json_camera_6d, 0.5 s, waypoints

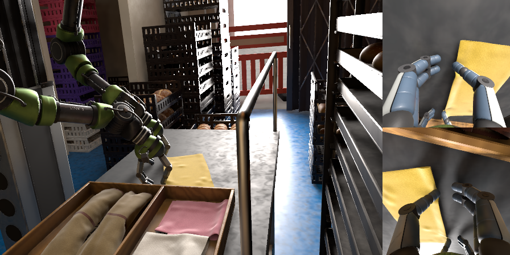R -110 171 1021, 16 94 29, -99 17 0, 22, tips 0 -20 146, 12 19 146, -12 19 146. L -129 118 1206, 16 94 29, 97 -20 10, 22, tips 0 20 145, 12 -19 147, -12 -19 146. Base. Camera 470, -8 -95 -29
{"right": {"position": [-0.110, 0.171, 1.021], "rotation": [0.045, 0.290, -0.956, -0.986, 0.167, 0.004], "gripper": 0.022, "thumb": [0.000, -0.020, 0.146], "index": [0.012, 0.019, 0.146], "middle": [-0.012, 0.019, 0.146]}, "left": {"position": [-0.129, 0.118, 1.206], "rotation": [-0.152, -0.267, 0.952, 0.975, -0.199, 0.100], "gripper": 0.022, "thumb": [0.000, 0.020, 0.145], "index": [0.012, -0.019, 0.147], "middle": [-0.012, -0.019, 0.146]}, "base": [0.000, 0.000, 0.000]}

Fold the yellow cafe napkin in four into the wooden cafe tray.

{"right": {"position": [-0.118, 0.157, 1.012], "rotation": [0.046, 0.285, -0.958, -0.992, 0.123, -0.011], "gripper": 0.022, "thumb": [0.000, -0.021, 0.146], "index": [0.012, 0.019, 0.146], "middle": [-0.012, 0.019, 0.146]}, "left": {"position": [-0.137, 0.102, 1.205], "rotation": [-0.153, -0.273, 0.950, 0.981, -0.155, 0.113], "gripper": 0.022, "thumb": [0.000, 0.020, 0.145], "index": [0.012, -0.019, 0.147], "middle": [-0.012, -0.020, 0.146]}, "base": [0.000, 0.000, 0.000]}
